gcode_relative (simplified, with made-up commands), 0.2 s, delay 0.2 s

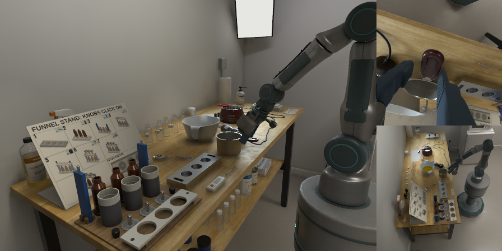R 428 -75 82, 45 -1 -89, 5 100 2, 56. Base. Camera 85 952 484, 50 -81 -29, -86 -52 -4

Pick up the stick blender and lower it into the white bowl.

G91 G1 X19.4 Y-24.0 Z8.2 A1.9 B2.6 C-3.0 S57.8
